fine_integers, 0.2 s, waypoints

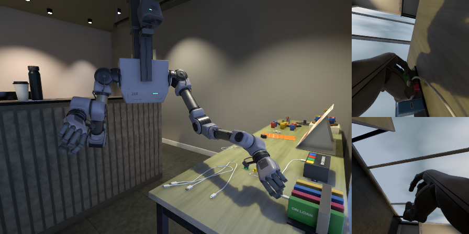R 507 -348 1029, 46 -50 -73, 84 51 18, 16, tips 16 25 108, 23 68 109, 5 44 74, -11 40 66, -27 38 59. L 730 350 859, 63 34 -70, -58 80 -13, 0, tips 16 -38 108, 21 -50 109, 5 -45 63, -12 -43 55, -28 -40 51. Base. Camera 1140 -195 1239, -93 33 -16, 34 94 0
50696,-34758,102896,12521,20593,-2637,1586,1550,2487,10828,2280,6786,10949,500,4360,7443,-1126,3965,6605,-2712,3795,5945,72960,35001,85915,-7818,22180,1577,0,1583,-3844,10771,2111,-4986,10891,500,-4463,6270,-1183,-4335,5544,-2773,-4010,5109,0,0,0

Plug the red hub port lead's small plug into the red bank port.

50569,-34830,102856,12525,20581,-2614,1546,1535,2433,10841,2259,6749,10977,500,4283,7459,-1119,4009,6648,-2672,3767,5994,74161,35781,86521,-7821,22132,1576,0,1923,-5943,9554,2012,-3126,9480,500,-4393,6326,-1160,-4277,5559,-2733,-3943,5156,-19,17,0
